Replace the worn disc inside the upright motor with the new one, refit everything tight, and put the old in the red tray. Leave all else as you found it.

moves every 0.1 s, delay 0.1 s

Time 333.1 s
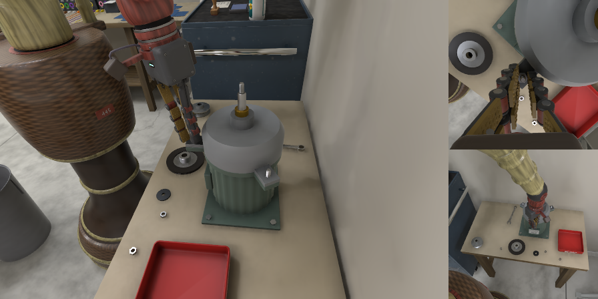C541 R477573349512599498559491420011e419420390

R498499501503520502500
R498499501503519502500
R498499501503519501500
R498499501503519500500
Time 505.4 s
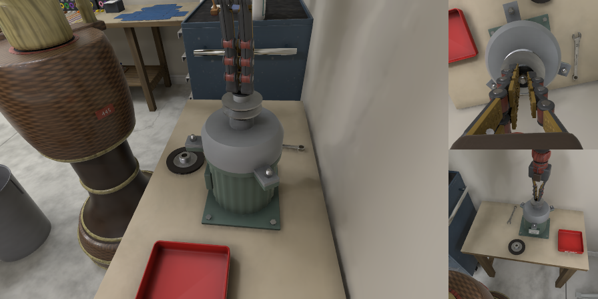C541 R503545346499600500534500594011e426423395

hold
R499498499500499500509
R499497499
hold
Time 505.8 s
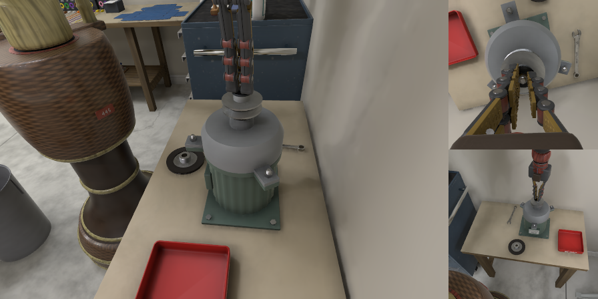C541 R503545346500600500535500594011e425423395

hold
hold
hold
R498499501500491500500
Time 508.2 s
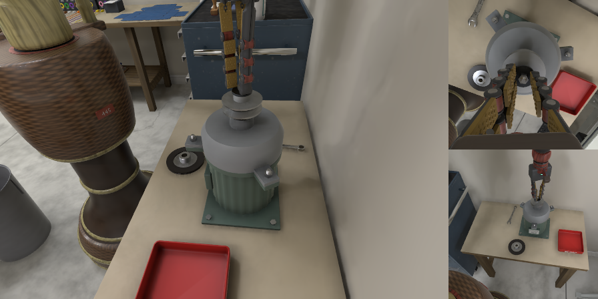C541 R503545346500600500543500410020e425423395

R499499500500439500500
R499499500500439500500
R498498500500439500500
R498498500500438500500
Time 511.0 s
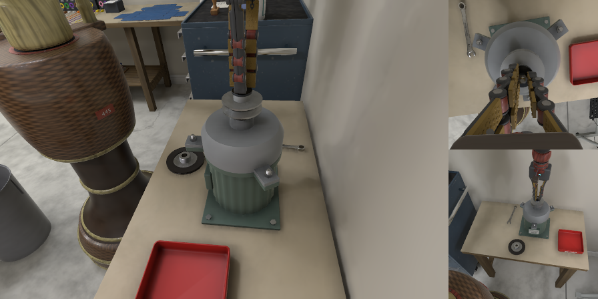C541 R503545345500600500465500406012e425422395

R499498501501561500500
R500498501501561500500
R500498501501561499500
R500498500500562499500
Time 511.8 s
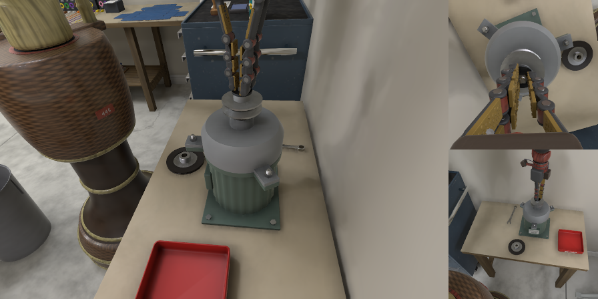C541 R503545346499600500415499553012e426423395

R500498499500562499500
R500498499500562499500
R499498499500561499500
R499498499500552499500
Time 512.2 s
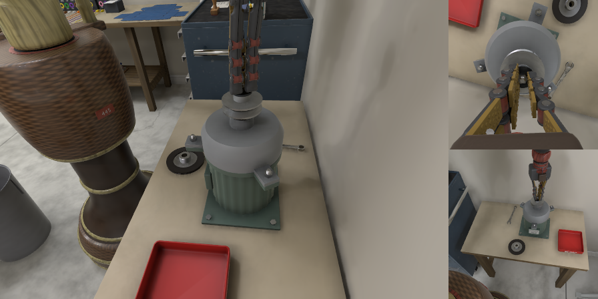C541 R503545346499600500488500599012e426423395

R499498499500530499500
hold
hold
R499498499499500500508
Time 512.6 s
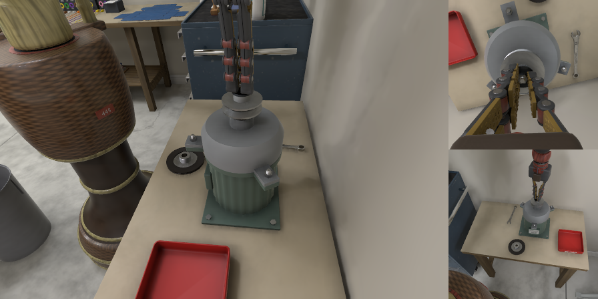C541 R503545346500600501535499594012e426423395

hold
hold
hold
hold
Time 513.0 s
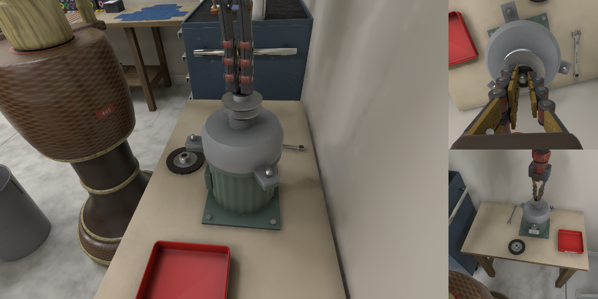C541 R503545346500600500536500593015e426423395

hold
R498499501500498500500
R498499500500480500500
R498498500500456500500
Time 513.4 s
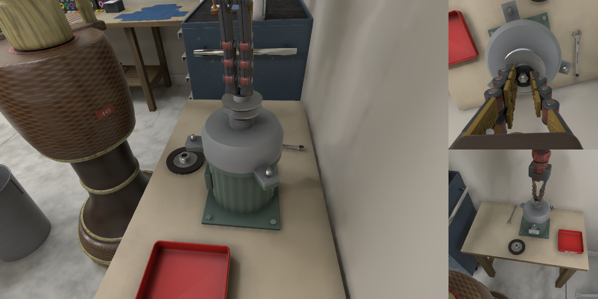C541 R503545346500600500535500594020e426423395

R498498500500442500500
R498498500500439500500
R499498500500439500500
R499498500500439500500
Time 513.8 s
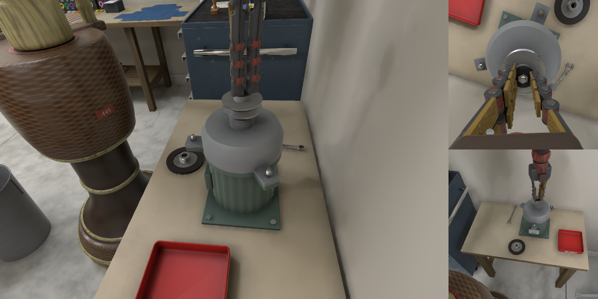C541 R503545346500600500463500593020e425423395

R499498500500439500500
R498499499500438500500
R498498499500438500500
R498498500500439500500
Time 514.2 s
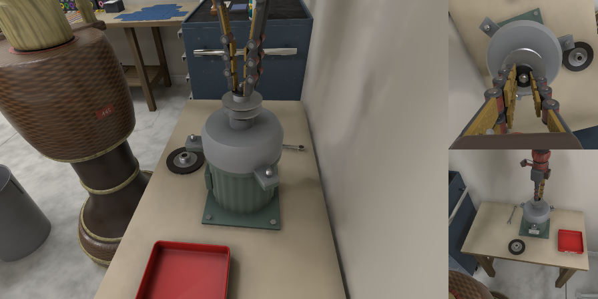C541 R503545346500600500405500530020e426423395

R499498500500439500500
R499499500500439500500
R498499500500439500500
R498498500499438500500
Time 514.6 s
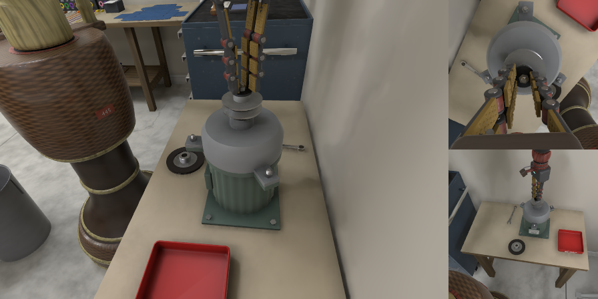C541 R503545346500600500416500446020e426423395

R498498499499438500500
R499498500500439500500
R499499500500439500500
R499498499500439500500
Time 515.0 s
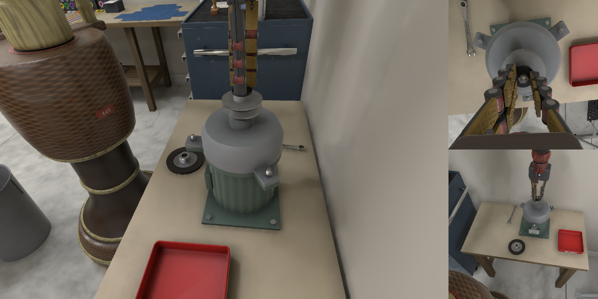C541 R503545346500600500489500401020e425423395

R498498500500439500500
R498498500499438500500
R498499500499438500500
R498498500500439500500
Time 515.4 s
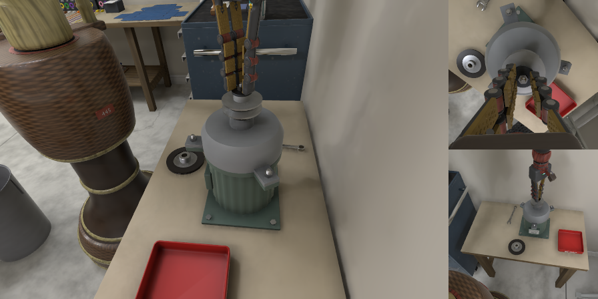C541 R503545346500600500570500429020e425423395

R499498500500439500500
R499498499500439500500
R499499500500439500500
R498498500500440500490
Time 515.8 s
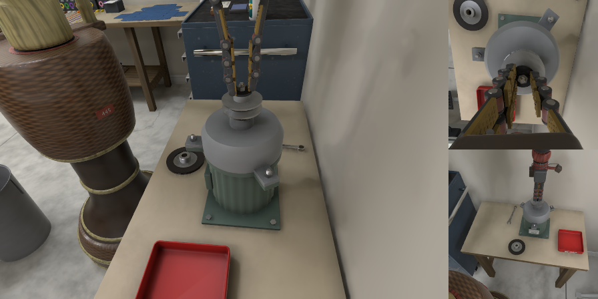C541 R503545346500600500600500509020e426423395

R498498500500458500500
R498498500500482499500
hold
R498499500500500500500
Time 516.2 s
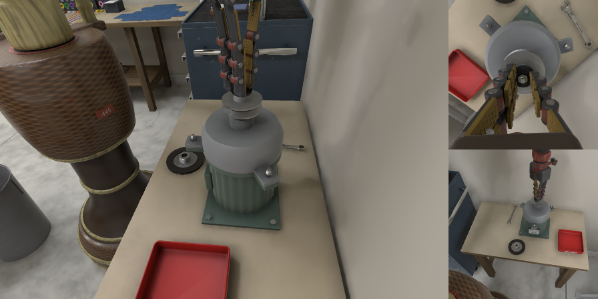C541 R503545346500600500577500563017e425423395

R499498500500500500496
hold
hold
R499498500500502500500
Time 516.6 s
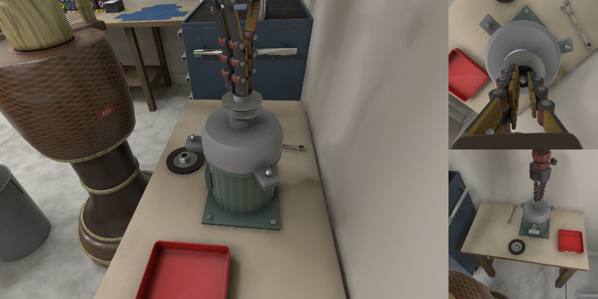C541 R503545346500600500577500564012e425423395

R499498500500520500500
R499498500500543500500
R499498500500557500500
R498498500500561500500
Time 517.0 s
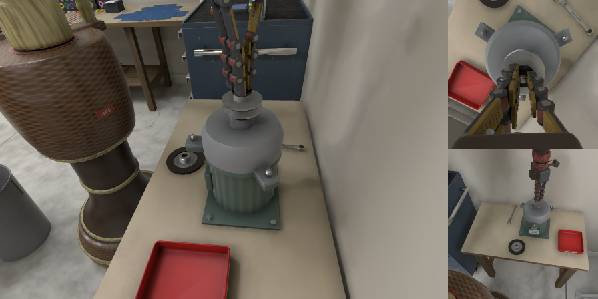C541 R503545346500600500592500538011e426423395

R498498500500562500500
R498498500500562499500
R498498500500561499500
R499498500501561500500
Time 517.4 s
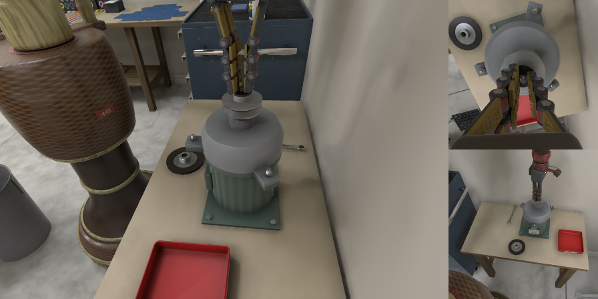C541 R503545346500600500588500453011e425423395

R499498500501562500500
R499498500501562500500
R499498501500561499500
R499498501500561499500
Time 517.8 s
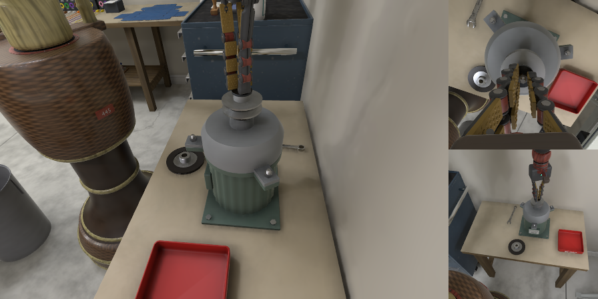C541 R503545346500600500519500402011e426423395

R499498501501561500500
R499498500501561500500
R499498500501562499500
R499498500500562499500
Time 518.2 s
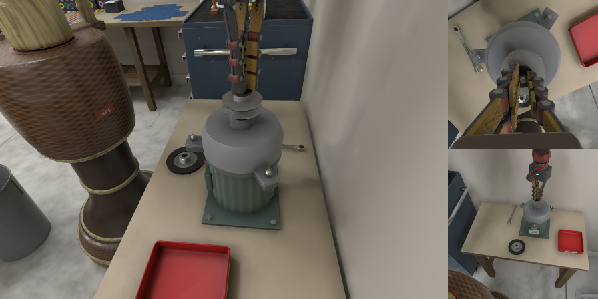C541 R503545346499600500437500423011e426423395

R499498500500561499500
R500498500500561499500
R500498500500562499500
R500498500500562499500
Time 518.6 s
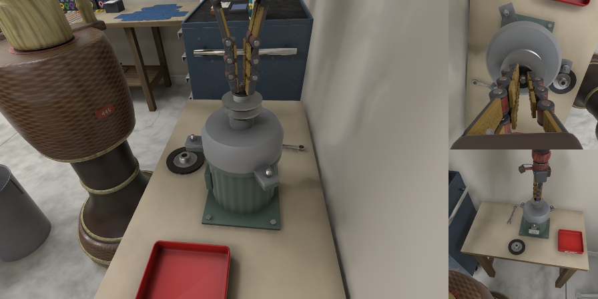C541 R503545346500600500400500500011e426423395

R500498500500561499500
R499498500500561499500
R499498500500561499500
R499498500500561499500
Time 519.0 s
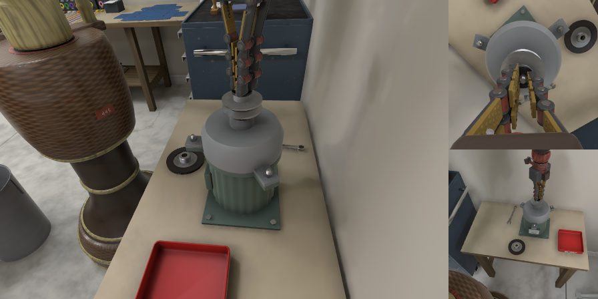C541 R503545346499600500437500578011e426423395

R499498500500562499500
R499498499500560499500
R499498499500542499500
R499498499500518499500
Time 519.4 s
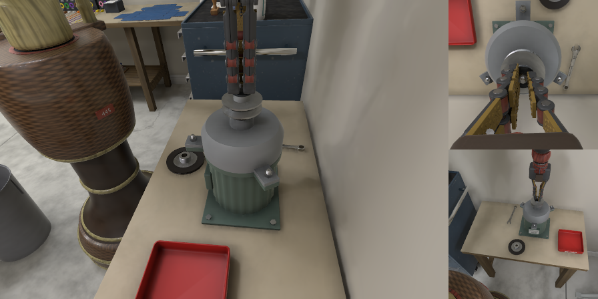C541 R503545346500600500520500598011e426423395

hold
hold
R499498500500499500509
hold
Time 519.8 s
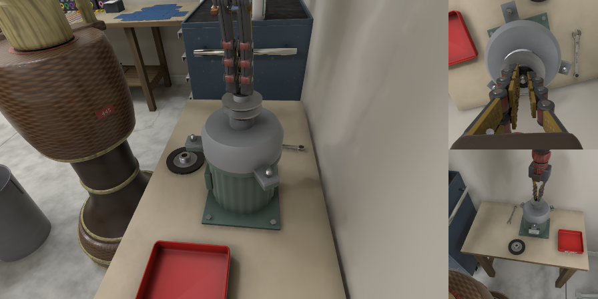C541 R503545346500600500535500594011e426423395

hold
hold
hold
hold
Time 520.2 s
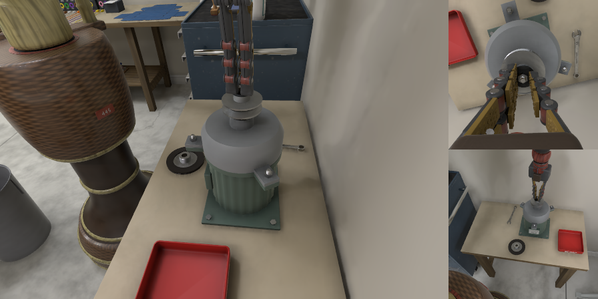C541 R503545346500600500535500594020e426423395

R498499500500491500500
R498499500500469500500
R498499500500450500500
R498499500500441500500
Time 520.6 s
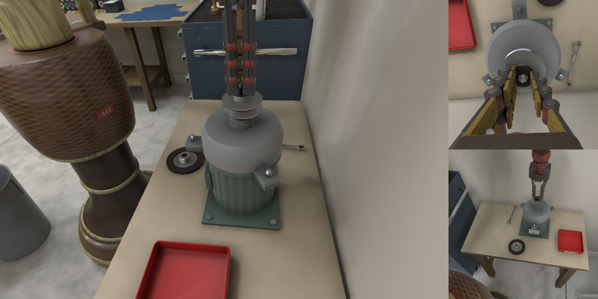C541 R503545346500600500507500600020e426423395

R498499500500439500500
R498499499500439500500
R498499499500440500500
R498499499500440500500
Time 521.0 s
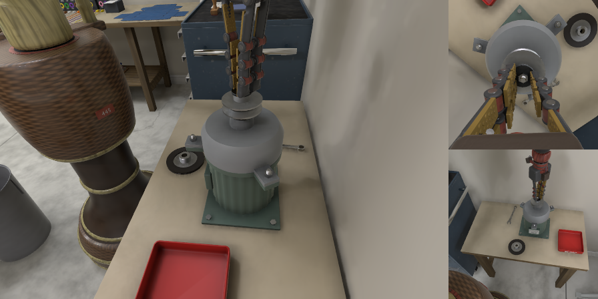C541 R503545346500600500428500569020e426423395

R499499500500439500500
R499499500500439500500
R499499500500440500500
R498499500500440500500
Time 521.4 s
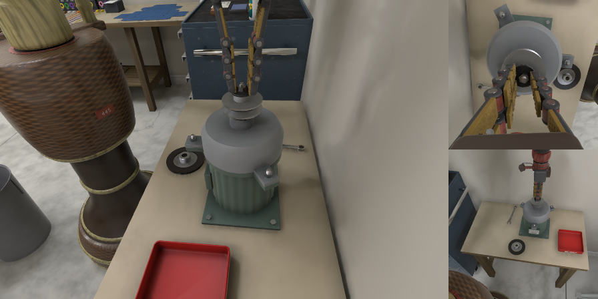C541 R503545346500600500401500489020e426423395

R498499500500440500500
R498499500500439499500
R499499500500439500500
R499499499499440500500
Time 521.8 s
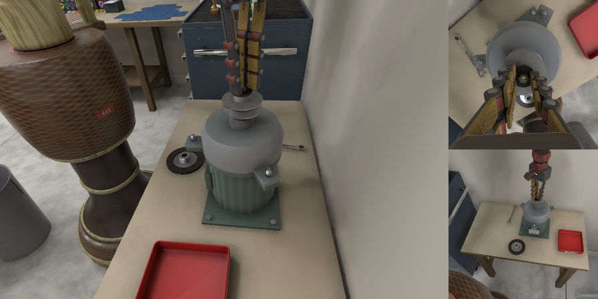C541 R503545346500600500444500417020e426423395

R499499500500440500500
R498499500500439500500
R498499500500439500500
R498499500500440500500
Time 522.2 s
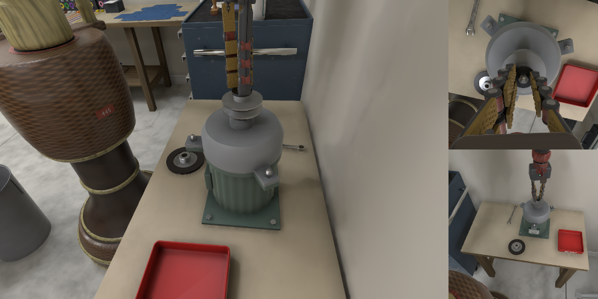C541 R503545346500600500528500404020e426423395

R498499500500440500500
R499499499500440500500
R499499500500439500500
R499499500500439500500
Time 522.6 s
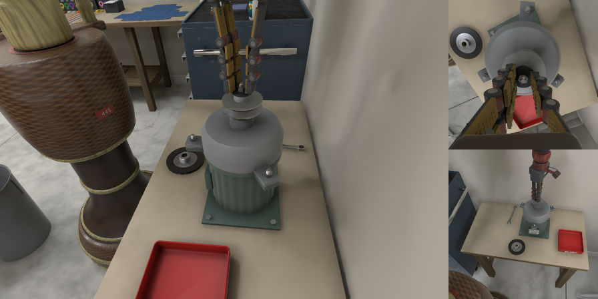C541 R503545346500600500591501459020e426423395

R498499500500449499487
R498499500500471499500
hold
hold
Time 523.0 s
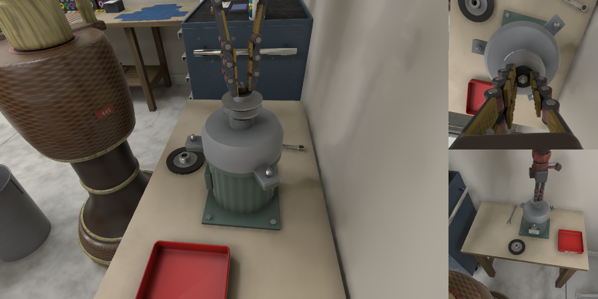C541 R503545346500600500599500517016e426423395

hold
hold
hold
hold
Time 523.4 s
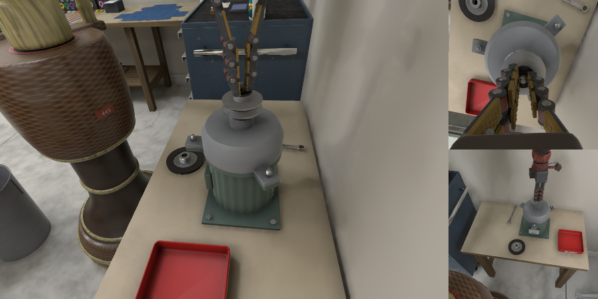C541 R503545346500600500599500516012e426423395

hold
hold
hold
hold
R499498500500520500500
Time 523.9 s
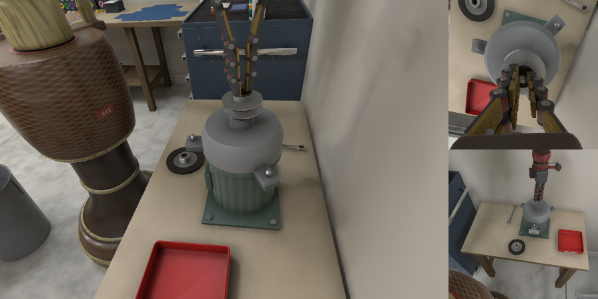C541 R503545346500600500599500516011e426423395

R499498500500540500500
R498498500500549500500
R498498500500549500500
R498498500500549500500
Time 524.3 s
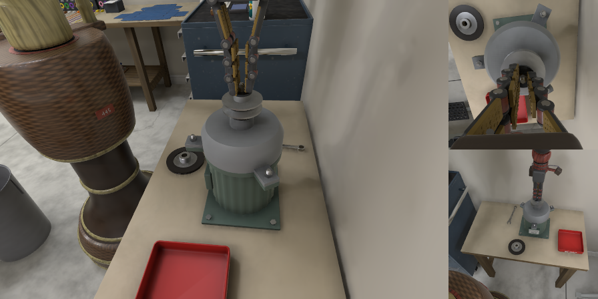C541 R503545346500600500596500471011e426423395

R498498500500550500500
R499498500500550500500
R499498500500550499500
R499498500500550499500
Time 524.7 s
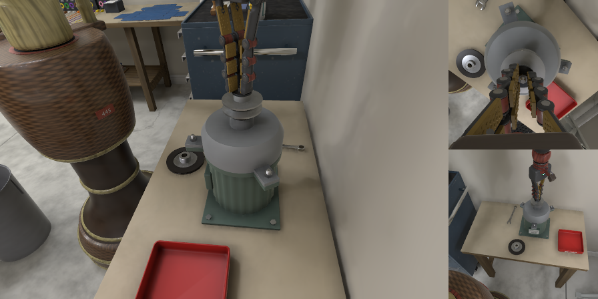C541 R503545346500600500554500416011e426423395

R499498501500550499500
R499498501500550499500
R499498501500550499500
R499498501500550499500
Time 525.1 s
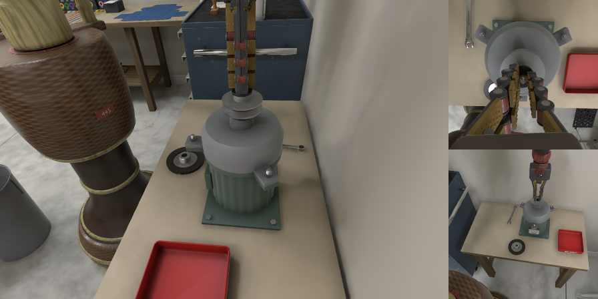C541 R503545346500600500485500401011e426423395

R499498500500547499500
R499498500500532499500
R499498500500517500500
R499498500500509500500
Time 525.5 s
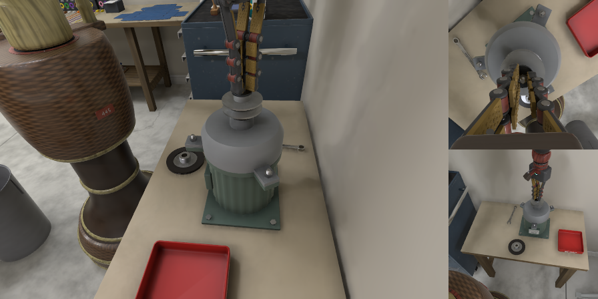C541 R503545346500600500431500428011e426423395

R499498501500507499500
R499498501500506499500
R499498500500507500500
R499498500500511500500
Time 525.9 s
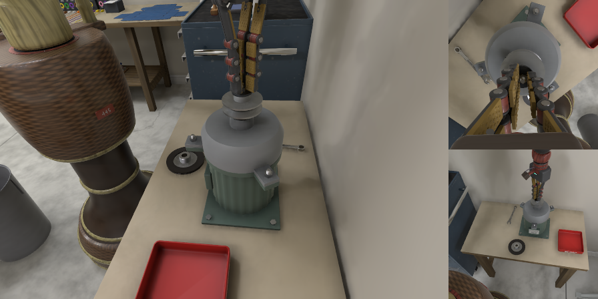C541 R503545346500600500423500436011e426423395

R499498500500516500500
R499498500500519499500
R500498500500519499500
R500498500500514500500
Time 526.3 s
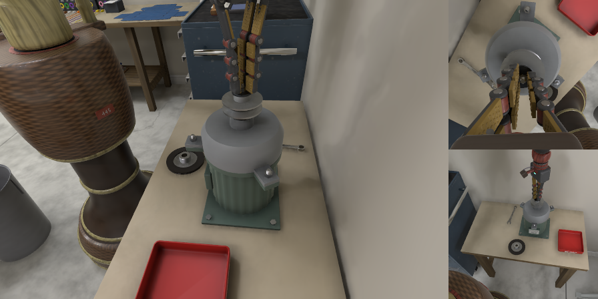C541 R503545346500600500412500453011e426423395

R500498500500509500500
R500498500500507499500
R499498500500507499500
R499498500500507499500
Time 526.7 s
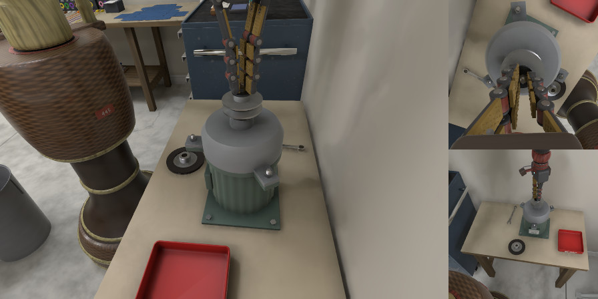C541 R503545346500600500405500468011e426423395

R500498500500507499500
R500498500500507499500
R500498500500506499500
R500498500500506499500
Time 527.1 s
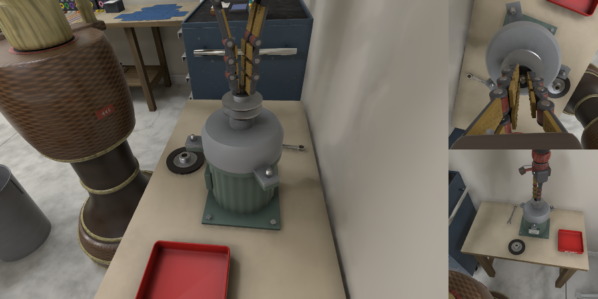C541 R503545346500600500403500476011e426423395

R500498500500507499500
R500498500500507499500
R500498500500507499500
R500498500500507499500
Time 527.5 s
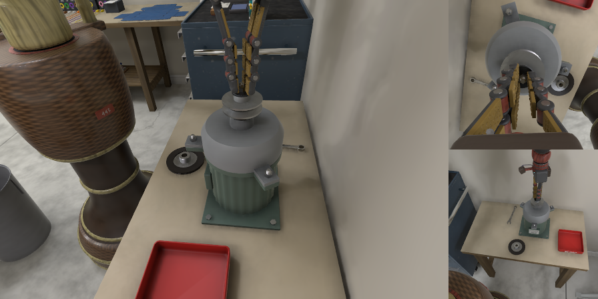C541 R503545346500600500401500485011e426423395

R500498500500507499500
R499498500500499500500
hold
hold
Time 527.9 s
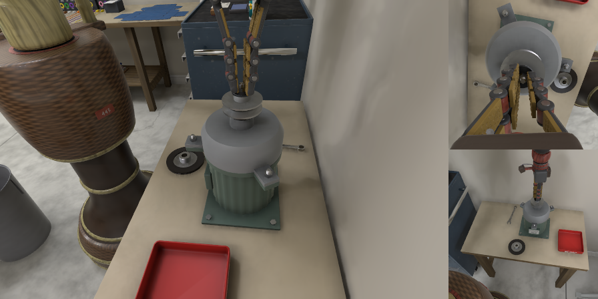C541 R503545346499600500400499491011e426423395

hold
hold
R499498500500507499500
R499498500500514499500
R499498500500512500500
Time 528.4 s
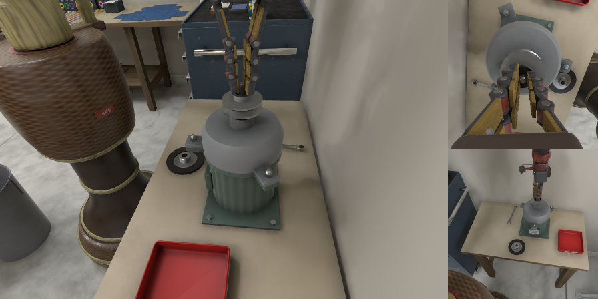C541 R503545346499600500400499492011e426423395

hold
hold
R499498500500501499510
R499498500500501499508
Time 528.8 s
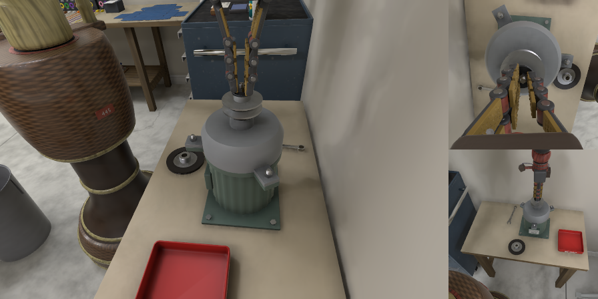C541 R503545346499600500400499502011e426423395

hold
hold
hold
hold
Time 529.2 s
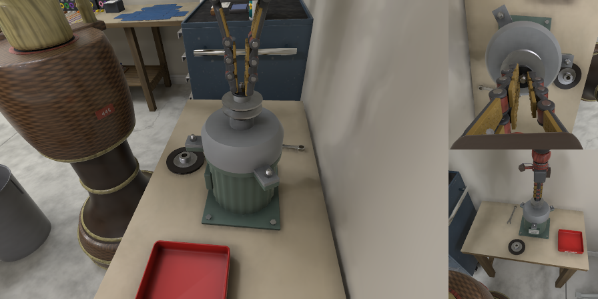C541 R503545346500600500400500503013e426423395

R497499500500500500500
hold
R498499500
hold
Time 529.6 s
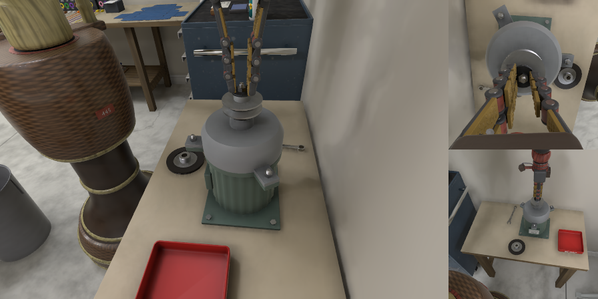C541 R503545346500600500400500503019e426423395

hold
R499490500
R498481500500500500526
R496475501
R492478504
